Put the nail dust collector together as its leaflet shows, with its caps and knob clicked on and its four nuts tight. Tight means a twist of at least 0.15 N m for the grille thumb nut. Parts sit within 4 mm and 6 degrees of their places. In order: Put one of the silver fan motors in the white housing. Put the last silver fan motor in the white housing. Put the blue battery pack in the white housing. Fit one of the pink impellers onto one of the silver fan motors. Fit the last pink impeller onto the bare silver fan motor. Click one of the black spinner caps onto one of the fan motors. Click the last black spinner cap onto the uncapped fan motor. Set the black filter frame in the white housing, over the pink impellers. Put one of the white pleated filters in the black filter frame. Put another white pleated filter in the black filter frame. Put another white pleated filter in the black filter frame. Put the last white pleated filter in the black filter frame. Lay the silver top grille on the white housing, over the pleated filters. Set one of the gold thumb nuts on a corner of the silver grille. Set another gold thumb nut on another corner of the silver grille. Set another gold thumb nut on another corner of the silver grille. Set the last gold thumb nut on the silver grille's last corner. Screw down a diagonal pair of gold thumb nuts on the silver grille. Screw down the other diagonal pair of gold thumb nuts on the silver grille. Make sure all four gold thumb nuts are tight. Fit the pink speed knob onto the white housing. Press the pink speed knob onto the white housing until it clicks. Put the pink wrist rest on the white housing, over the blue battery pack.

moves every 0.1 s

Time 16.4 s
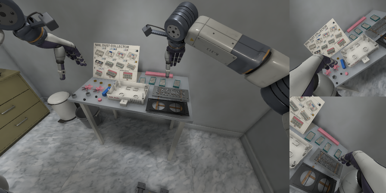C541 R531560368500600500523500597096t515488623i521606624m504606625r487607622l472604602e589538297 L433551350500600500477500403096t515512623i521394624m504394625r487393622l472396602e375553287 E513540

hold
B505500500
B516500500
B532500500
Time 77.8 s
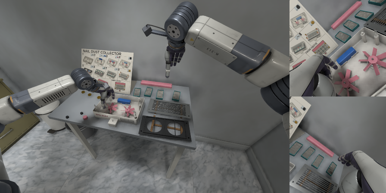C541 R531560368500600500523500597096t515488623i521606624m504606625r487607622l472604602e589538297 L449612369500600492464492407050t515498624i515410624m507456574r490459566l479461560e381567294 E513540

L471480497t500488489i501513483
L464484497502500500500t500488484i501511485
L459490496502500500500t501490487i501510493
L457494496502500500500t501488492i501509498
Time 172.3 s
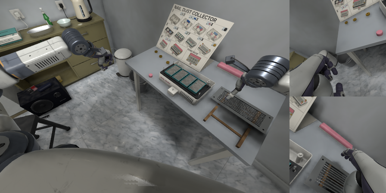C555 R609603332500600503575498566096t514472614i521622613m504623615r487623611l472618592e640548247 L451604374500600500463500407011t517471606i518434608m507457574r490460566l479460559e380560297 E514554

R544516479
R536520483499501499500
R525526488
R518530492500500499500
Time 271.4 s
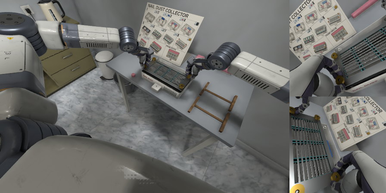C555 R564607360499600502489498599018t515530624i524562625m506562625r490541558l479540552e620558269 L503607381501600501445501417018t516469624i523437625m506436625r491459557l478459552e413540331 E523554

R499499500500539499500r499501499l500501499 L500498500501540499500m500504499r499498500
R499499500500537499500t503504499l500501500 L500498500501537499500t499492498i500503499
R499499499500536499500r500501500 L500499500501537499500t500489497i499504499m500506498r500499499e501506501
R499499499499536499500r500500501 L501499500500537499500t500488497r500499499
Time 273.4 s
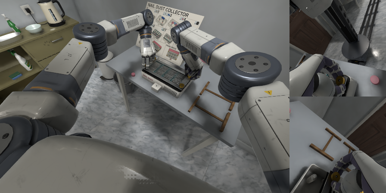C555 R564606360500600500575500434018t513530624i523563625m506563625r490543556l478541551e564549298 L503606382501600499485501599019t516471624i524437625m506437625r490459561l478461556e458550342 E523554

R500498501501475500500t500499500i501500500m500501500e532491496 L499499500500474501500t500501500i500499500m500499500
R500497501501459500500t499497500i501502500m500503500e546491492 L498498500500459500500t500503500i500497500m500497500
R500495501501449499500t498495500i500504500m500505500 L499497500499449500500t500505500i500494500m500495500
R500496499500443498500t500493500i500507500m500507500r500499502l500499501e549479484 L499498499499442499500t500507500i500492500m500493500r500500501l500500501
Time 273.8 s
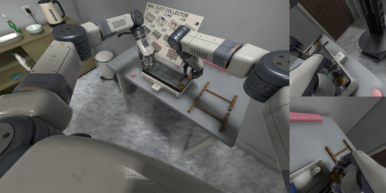C555 R564606360500600501597500476023t513527624i525565625m506566625r490543556l478541551e580546295 L503606382500600499442501581025t516474624i524434625m506434625r490459561l478461556e442551341 E523554

R500497498499440499500i499506500r500498506l501498505 L500498499499440499500t500505500i500495500r500500502l500500502
R500500497499441499500t502497500r500499504l500499504 L499499498500441499500t500502500
R500501497499442500500m500501500r500497504l500499503 L500499499500442499500r500500502l501500502e447487479
R500501498500447500500t501500501r500498504l500500502 L501500500500447498500r500500502e461477482
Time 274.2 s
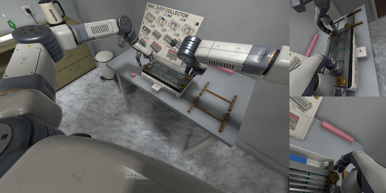C555 R564606360501600501585498553034t514522624i524571625m506572625r490541561l478540555e598540287 L503606381501600499401501515035t516478625i524429625m506428625r490459564l478461558e419549335 E523554

R500500499500454500500 L500500500501453498500t499500500l500500502
R501500500500461500500l501500502 L500501500501459499500r500500502l500500501
R501499501500464501500r500501502 L500499500500462500500r500501501
R501500501501465501500l500500502 L500500500500464500500
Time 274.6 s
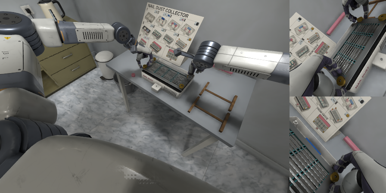C555 R564606360501600501536499593034t515522625i524571625m506572625r490540565l479539558e611539278 L503605381502600501412502452035t515478625i524429625m506428625r490460566l478461559e412540330 E523554

R501500501501466501500l500500502 L500500500500465500500e499491498
R501500501501467501500 L500500500500466499500e500507501
R500500502500465501500 L500500501500463499500e503516504
R500501501500462500500 L499501501500462500500e509517507
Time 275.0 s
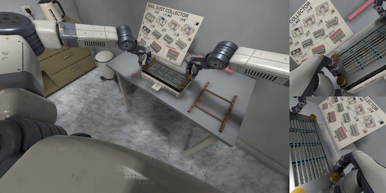C555 R564605360500600502496498600034t515523625i524571625m506572625r490540566l478539559e618541272 L503605381502600501439502421035t515478625i524429625m506428625r490460566l478461559e412540330 E523554

R500501501500461500500 L500500500500461500500
R501501500501461501500 L501500499500461500500
R501501500500462501500 L501501499500462501500
R500501500500462500500e497534504 L501502499499462501500e519500510
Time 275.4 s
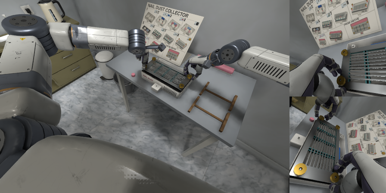C555 R564605360499600502446498584034t515523625i524571625m506572625r490540566l478539559e621546270 L503605381501600502487503401035t515478625i524429625m506428625r490460566l478461559e419542334 E523554

R499501500500459500500e489545510 L500502500499460501500e536496513
R499502500500454500500e478550517 L500502500499455501500
R501502500500450500500t500506500i500496500m500495500 L502501501499450501500t500494500i500505500m500505500e549495513
R501503499500445499500 L501502501499445500500
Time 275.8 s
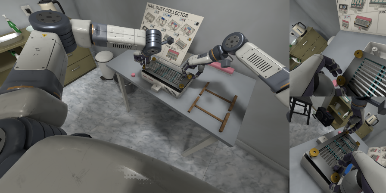C555 R564606360498600500408498540032t515524625i524570625m506571625r490540566l478539559e613563276 L503606381500600502544502410032t515477625i524430625m506429625r490460566l479461559e434542339 E523554

R500501501500444498500t500506500i500496500m500495500 L501501501499444500500t500494500i500505500m500505500e550503508
R500501502500450498500t500504500i500496500m500495500 L500502499498450500500e545494504
R500500501500465498500i500496500m500496500 L501501499498465500500t501490497i499505499m500505498r500500499l500500499e536485501
R500499499500495499500t500505499i500499500m500499500 L500499500499495500500t502478493i499511497m500510496r500500497l501500497
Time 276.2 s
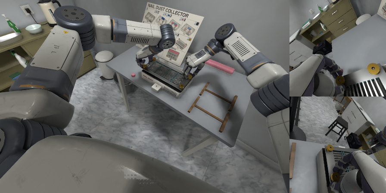C555 R564607360498600500403498475021t515528625i524564625m506564625r490540566l478539559e593559290 L503607381500600500590500457019t514470624i523436625m506436625r490460565l478461559e451540341 E523554

R500499499500524499500t501513496i499497499m500497498r500500498l501500498 L500498500501524501500t503473490i498513496m500513495
R500499499500545500500t501512496r500500497 L499498500501545501500t503479493i499510497m500509497r500500497l501499497e466490496
R499498499500554501500t502513497i499495499m500495499l501500497 L499498499501555501500t502480493r500500497
R498498499501555501500t503514496i500494498m499494498r500500497 L499498499500555500500t502483494i499508498l500500498
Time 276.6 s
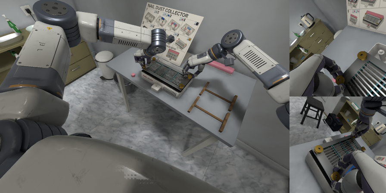C555 R564607360498600500405498533017t513531624i523564625m506563625r490540563l479540557e609563279 L503607381499600501550501414016t515468624i524437625m506437625r490460561l479460555e440536340 E523554

R498498500501553501500t504516495i499493498m499493497r500500497l500500498 L499498499500552500500t502486495i499506498m499506497r500500497l500500498
R498498500501549501500t503513496i499494498m500494498r500500497l500500498 L499498500500548500500t501488496i499505498m500505498l500500498
R498498501501546501500t503512497i499496499m500496499r500500497l500500498 L499498500501546499500t501490497r500499497l500499498e458502486
R498498501501544500500t503511497m500497499l500501498 L500498501501543499500l500499498
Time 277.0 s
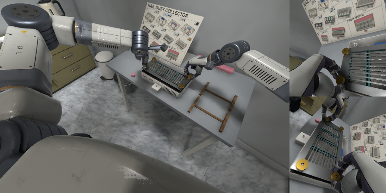C555 R564607360498600501445498583017t514531624i523563625m506562625r490540559l479540554e620562269 L503607381500600501488501401017t516468624i524436625m506436625r490460558l479459553e423537335 E523554

R499498501501544500500t503511497r500501497l500501498 L500498501501543499500
R499498501501545500500t503510497i500497499m500498499l500501498 L500498501500544499500t500489497r500499499l500499499e472503487
R499498501501543500500t503508498l500501498 L500498501500543499500
R499498501500540499500r499501499 L501498500501540499500
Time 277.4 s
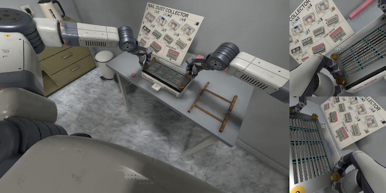C555 R565607360499600502500498600017t514531624i524564625m506562625r490541557l478541551e620558270 L503606381501600501435501424017t515469624i524437625m506437625r490459557l478458551e413538331 E523554

R499498501500538499500 L501498500501538499500t500488497r499499499
R499498500500536499500t504509498r499502499 L501499500500536499500
R498499500500536499500 L500499500500536499500e502507502
R498499500500535499500 L500499499500536500500
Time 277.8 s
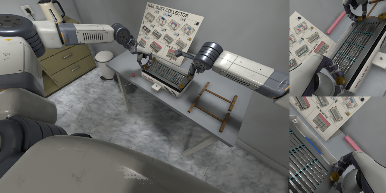C555 R565607359500600501547499588016t508532624i524564625m506562624r490543556l478541551e613559276 L503606382502600501407502463017t515469624i524438624m506437625r490458556l478458551e411541330 E523554

R497499501500535499500t510508499i499497500 L501499499501536500500t501489497i499503500r500499499
R497499501500540500500t512507499 L501499499500540500500t501492498i499502500m500503499
R497498502501547500500t512505499m500500501r500500501l500500501e461501526 L500499499500547500500
R497498503501554500500t511501500i499498499m500501501r500500502e454489529 L500500499500554500500i500501500
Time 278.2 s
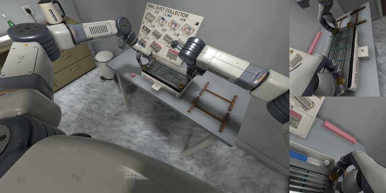C555 R565607359500600501587500549016t512532624i524565626m506561624r490543557l478541552e602560285 L503606382502600500402502519018t516470624i523438625m507437625r490457556l478458551e418548334 E523554

R498499504500558499500t506501500i499498499m500502501r500499503l501499502e448476529 L500500500500557501500t499493498m500502499
R499499505500560500500r500499503l501499503e444473527 L500500500500559501500t499494498r500500501
R500499504501561500500t506504500i500497500m500500499r500499503l501499503e443482523 L500501500500561502500t499495498i500501499m500502499
R501500503501557500500t506507499i500496499m500497499r500500501l500500501e445490516 L500502500500557502500r500500502l501501501e568501510
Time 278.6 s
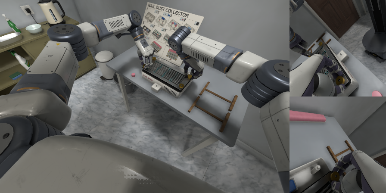C555 R564606360499600500598501482018t512531624i523564625m506563625r490541560l479540554e583552295 L503606382503600500436502577018t516470624i524437625m507436625r490457556l478458551e440551341 E523554

R501501501499550499500t506508498m500496498r500500499l500500499e444491513 L501502500501551503500t499494498
R501501502499538499500t507507498r500501498l500501498e450493509 L501501500500539502500t499489497i499503500m500504499
R501501502500522498500t505505499m500497499 L500502499500522502500t499483495i499506499m499507498r500500499
Rt504507499i499496499m500497499 L500501500t499482494i499506498m499507497l500499499
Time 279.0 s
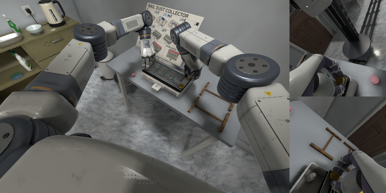C555 R564607360499600499576500435017t514532624i524565625m506563624r490542559l478541553e565550298 L503607382502600500484501599017t516470624i523438625m506437624r490457558l479459552e458551342 E523554

Rt504510497i499493498m500495498r500500498 Lt499484495
Rl500500499 Lt499486496i499504499m500505498r500499499
R502500501501499499500t503508498i499494499 Lt499489497i499503499m500504499
R502500501501488500500t501503500i499498500m500498500r500501500 L500500500500488502500t499495499i500501500m500502500r500500499
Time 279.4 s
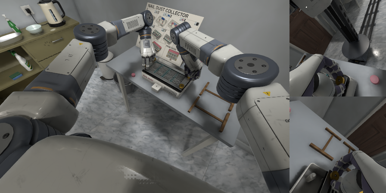C555 R564607360500600500576500435017t515532624i524565625m506562624r490542557l478541552e564550298 L503607382501600500484500599017t516469624i523438625m506437625r490457556l478458551e458551342 E523554

R502498502501473500500t499499500i500501500m500501500r500500501l500500501 L499499500500473501500t500501500i500499500m500499500r500501500
R502497502501458499500t499497500i500503500m500503500e547490490 L499498500499457500500t500503500i500498500m500498500
R501496502501448498500t499495500i500505500m500506500 L499498500499448500500t501504500i500495500m500496500e438497495
R501496500501442499500t500491500i500507500m500508500r500499502l500500502e551480484 L499498499499442499500t500506500i500493500m500494500r500500503l500500502
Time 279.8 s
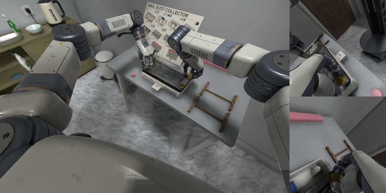C555 R564606360501600501599499488026t514528624i523569626m506567625r490542558l478541553e580546295 L503606382500600499432501573025t516473624i524434625m506433625r490458557l478458551e442551341 E523554

R501497497500440499500t500493500i500503500m500508500r500498503l500500503e551480480 L500498498499440499500t500505500i500493500r500501504l500501503
R500500496499441499500m500504501r500498504l501498504 L500499498499441499500i500496500r500503504
R499501498499442500500m500500501r500498503l501499502 L500499499500442499500t500502500r500502505l501502505
R500501500500448500500r500499503l500500502 L500500500500448498500m500499500r500501505l500501503e463480483
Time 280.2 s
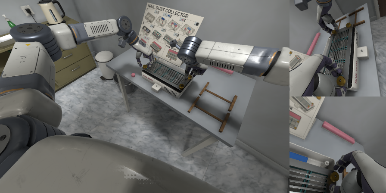C555 R564606360501600500583499555035t514522624i523571625m506572626r490540562l478540557e599541287 L503606382501600500401501512033t515477624i524428625m506429625r490460562l478460555e419548335 E523554

R500500500501457500500r500500502l500500502 L500500500501456498500l500500503
R500500500501462500500r500500502e528497479 L499500501501461499500l500500502
R501499500500465501500 L500500500500464500500r500500501
R501499501500466501500r500501501 L500500500499465500500
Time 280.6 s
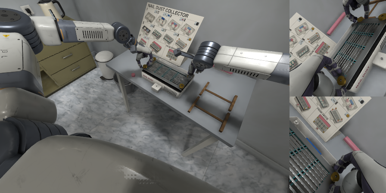C555 R564606360501600501541498591035t514522624i523571625m506571626r490539565l478540559e611539278 L503605382502600501409503458034t515478624i524428625m506428625r490460565l478460558e412538330 E523554

R502500501501467501500r500501501l501500501 L500500500499466500500l500501501e500489498
R501500501501467501500 L500501500500466500500e501502501
R501500501500466500500l501499501 L500501500500464500500e502515504
R500500501500463500500 L500500501500462500500e507520507
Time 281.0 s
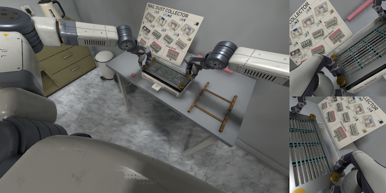C555 R564606360500600502491498600035t514522624i523571625m506571626r490540566l479539560e618541272 L503606382502600501443502418034t515478624i524428625m506428625r490460566l478461559e412537331 E523554

R500501501500461500500 L500500501500461500500l501500500
R500501501500461501500 L500501500500461500500
R501502500500462501500 L501501499500462501500
R500501500501462501500e498533503 L500502499499462501500
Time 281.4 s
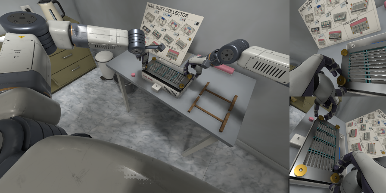C555 R564606360499600501447498585035t514522624i523571625m506571626r490540566l479539560e620546270 L503606382501600502485502401034t515478624i524428625m506428625r490460566l479461559e419541334 E523554

R499501500501460500500e491544509 L500501500499460501500
R499502500500455500500e479549517 L500501501499455501500
R501503499500450500500t501505500i500495500m500494500e468538525 L501502500500451501500t500496500i500506500m500505500
R501503500500445499500 L501502501499446500500i500509500
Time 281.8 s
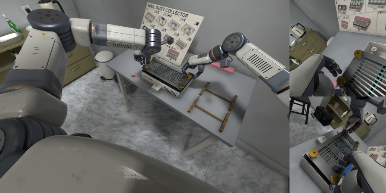C555 R564606360497600501406497533029t515524624i524569626m506568626r490540566l479539560e613563275 L503606382500600502551502414030t515476624i524432625m506431625r490460566l479461559e434541339 E523554

R501502500500444498500i500495500m500494499 L500502501499444500500i500504500m500505500e550509509
R500501501500450497500t500504500i500495500m500496499 L500502500498449500500t500497500i500504500m500505500e546500505
R500501501500463498500 L501502499498463500500t500497500e536488501
R500500500500492498500t500501500i500499500m501500500 L501499500500492500500t500497500
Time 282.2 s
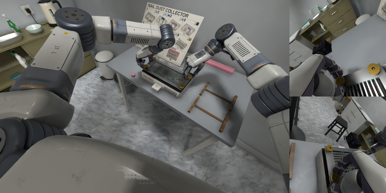C555 R564607360498600500403498475022t515526625i523563625m506563625r490540566l479539560e594560289 L503607382500600500590500457022t514473624i524437625m506435626r490460566l479461559e451541341 E523554

R501500499499521499500t500507498i500498499m500498499r500500499l500500499 L500498500501521501500t501497499m500502499
R501500499499544500500t501508498i500498499r500500497l500500498 L499498499501544501500t502487496i499505498m500506497r500499498l500499498e467488496
R500499499500553501500t501510498i500496499m500495499l500500497 L499499498500554501500t502486496i499505498m500506497r500500497l500500497
R498499499501555501500t502510498i499496499m500495499r500500497e550503459 L498499499500555500500t501483495i499507497m500507497r500500497
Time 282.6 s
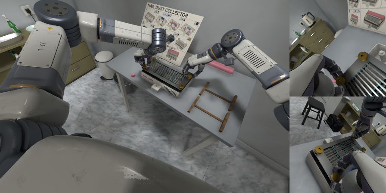C555 R564607360498600500405498531018t514529624i524562625m506563625r490540563l479539557e608564280 L503606381499600501552501415018t516470623i523437625m506438624r490460563l479461557e440536340 E523554

R498499499501553500500t502510498i499495499m500494499r500501497l501501498 L498499499500552500500t501479493i499510497m500509496r500500497l501500498
R498499500501549500500t503512497i499494499m499493498l501501498 L499499500500549500500t501478492r500500497l501499498
R499499500501546500500t503514496m499492497r500501498l500501498 L499499500501546500500i498512496m499510496r500500497l501499498
R500499501501544501500t503515496i499493498r500500497l500500498 L499498501501544499500t500480494m499509497r500500497l500500498
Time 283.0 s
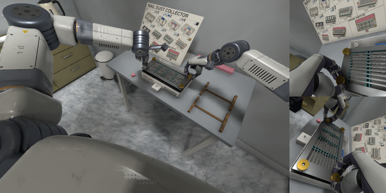C555 R564607360499600501443498582017t514529624i524561625m506562625r490541560l479540555e620561269 L503607381500600502490502400016t517469623i524437625m506439624r491460560l479460555e424537336 E523554

R500499501501545500500t503512497i499495498m500494497l500500498e504492497 L499498501501544499500t499482494i498511496m499508497l500500498
R500499500500545500500t502509498i499496499m500495498r500501497l500501498 L499498501501544499500t499484495i498510497m500507497r500499497l500500498e472502487
R500499500500544500500t502507499i500497499m500496499l500501498 L499499501500544499500t499488496i499507498m500505498l500499498
R500499500500541499500t501506499i500497499 L500499501500541499500t499490497
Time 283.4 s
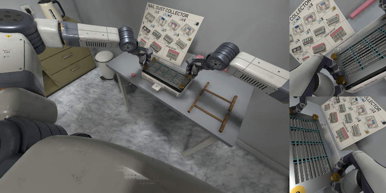C555 R564607360499600502499498600018t514529624i524562625m506562625r490542557l478541552e620559270 L503607382501600501437501423017t516469623i524437625m506439624r491459557l479460552e413539331 E523554

R499499499500538499500t501505499i500497499m500496499r499501500 L500499501500538499500t499491497i499508498m500504498r499499499
R499500499500536499500t503504499i499498499r499500501l500500501 L500499501501536499500t499491498i499507498l500499499
R498500499499535500500t505503500m500497499r500500503l500499502 L500499501501536499500m500504499r499499499e500509501
R497500499499535500500t505502500i499498500m500498500r500499503l501499503 L499499500500536499500t499489497m500504499r500498499
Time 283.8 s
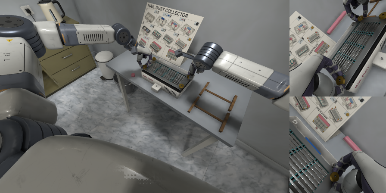C555 R565607360500600501547499588018t508530624i524563625m506561625r490542559l478540554e613560276 L503607382502600501408502462017t515470624i524438625m506439625r490458556l478458551e411542330 E523554

R496500499499536500500t506500500i500499500m501500500r500499504l501499503e473499522 L500499500500537499500t499491498i499506499m500503499
R496500500500540499500r500499504l501499503e468499524 L500499499500541500500t499494498i499504499m500502499
R498500500499547499500m500499499l500500503e461500526 L500499499500548500500
R499500500499553500500t501502500r500500502l500500502e455493528 L500500500500553500500t500495499i500504499
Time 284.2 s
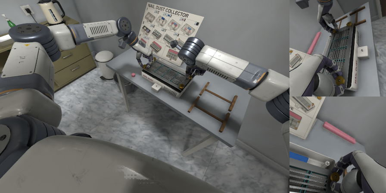C555 R564607360500600501587499548020t514529624i524563626m507563626r490541563l479539557e602560285 L503606382502600499402502520018t514470624i523437625m506438625r490457556l478458551e418548334 E523554

R499500501499557500500t501505499i499496499m499496498e449480528 L500500500500557500500r500500501l500500501
R499500502500559500500t501507499i499495499m500496499r500500498l500500498e447473525 L499499500501558501500t501494499
R499500502500560501500t503507499r500500497e446482520 L499500501501559501500t501492498i499505498m500503499
R499501501500557501500e445490517 L499501501501557501500t501491498i499506498m500505499r500500499
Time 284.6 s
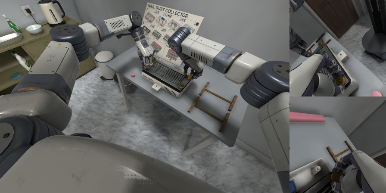C555 R564607360500600501596501471018t513530624i524562626m506563626r490541562l478540556e582553295 L503606382502600499445502583018t514470624i524438625m506438625r490457557l478458552e441551341 E523554

R499502500498549500500t504505499i499498499r500500497l501501498e444491513 L499501501501550502500l500500499
R499502500499537500500t504504499m500497499r500501498 L499501501501538502500
R499501501500520500500t503503499m500498499r500501499e469497504 L499501501501521502500t500492498e524499500
R500501501500507500500t502502500i500498500r500500501l500500501 Lt500496499i499503499m500502499l501500500
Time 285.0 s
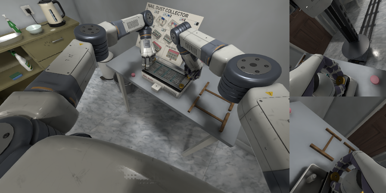C555 R564607360500600500575500434018t514529624i524563625m507562625r490541560l479540554e565550298 L503606382501600500485500599017t515470624i524438625m506439625r490457556l478458551e458551342 E523554

Rt502503499i500497499r500500502 Lr500500502l501500501
Rt503506499r500500501 Li499504499r500501503l501501502
R500501501500499500500t502504499i499497499 L499501501500499500500t500496499i500503499r500501502
R500500502500488500500t501502500i500499500m500499500 L499500501500488500500t500498500i500501500m500501500r500500499l500500499
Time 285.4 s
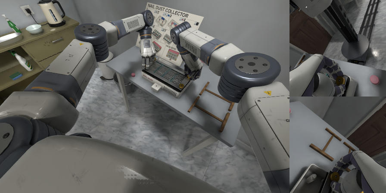C555 R564607360500600500576500435018t514529624i524563625m507562625r490541561l479540555e564550298 L503606382500600500484500599018t515471624i524437625m506438625r490458558l479459553e459551342 E523554

R500499502501473501500t500499500i500501500m500501500e534491496 L498499502500473500500t500501500i500499500m500499500
R500497502501457500500t500497500i500503500m500503500e549492491 L498498501500457500500t500503500i500497500m500497500e449497499
R500496502501447499500t500494500i500504500m500504500 L499497500499446499500t501505500i500495500m500496500
R500496500500442498500t500493500i500508500m500509499r500499502l500500501e550479483 L500497499499441498500t500506500i500493500m500493499r500501502l500501503e428496490
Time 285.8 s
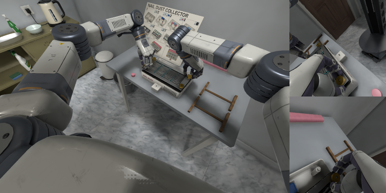C555 R564606361500600501598500478024t514527624i524566625m507566626r490541561l479540555e580547295 L502606382500600500440500580025t514474624i524434625m506434626r490458556l478459551e442551341 E523554

R500498497499440499500t501496500i500506500r500499503l500499502e550479480 L500498499499439498500t500504500m500493499r500501504
R500500496499441499500t501498500m500504500r500499503l500499503 L500499499499440498500m500496500l501502504
R500502497499442500500r500500502 L501499499500440498500r500501506l501501504e448487480
R500501499500448500500r500500502 L502499499500447498500l500500503e460479481
